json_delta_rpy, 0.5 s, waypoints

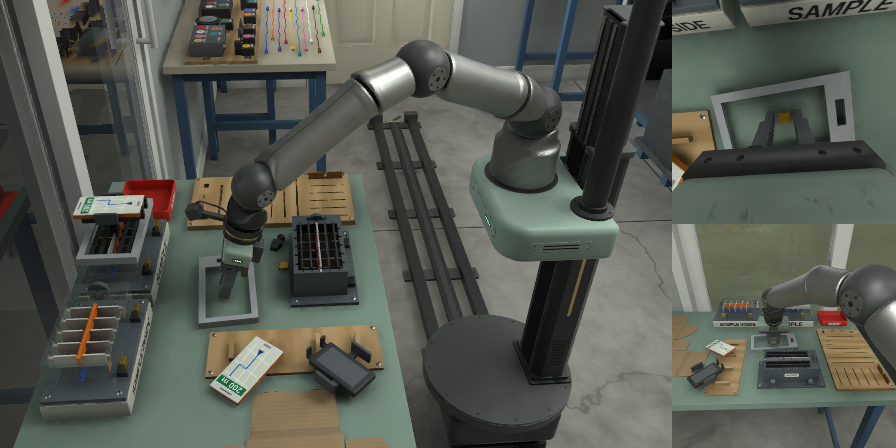R 695 332 864, 30 0 -96, 0 -100 0, 26. Base. Camera 571 1276 1674, -7 -81 -58, -100 8 1

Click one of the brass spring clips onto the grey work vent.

{"arm": {"position": {"x": -3.4, "y": -5.4, "z": 20.8}, "rotation": {"roll": 2.7, "pitch": -0.6, "yaw": 12.7}}}
